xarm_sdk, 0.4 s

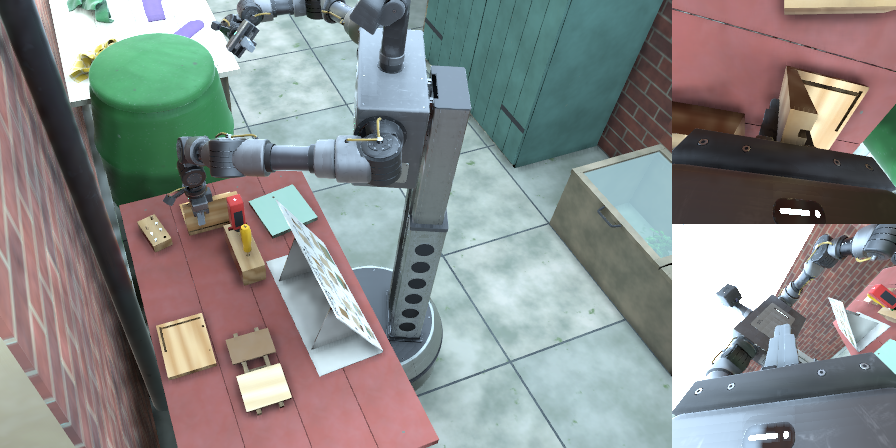R 463 -314 425, -40 88 26, 57 46 -68, 0. L 591 79 58, -1 0 -100, 41 -91 0, 15. Base. Camera 169 1395 1576, 0 -66 -75, -100 -4 4
right.set_servo_cartesian([462.8, -314.0, 424.8, -69.4, -43.3, 10.2])
right.set_gripper_position(0)
left.set_servo_cartesian([590.5, 78.9, 57.9, -179.8, 0.4, 24.3])
left.set_gripper_position(114)
base.move(0.0, 0.0, 0.0)

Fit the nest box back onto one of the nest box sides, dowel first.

right.set_servo_cartesian([462.7, -313.8, 424.9, -69.4, -43.3, 10.2])
right.set_gripper_position(1)
left.set_servo_cartesian([590.5, 78.4, 53.5, -179.8, 0.4, 24.3])
left.set_gripper_position(0)
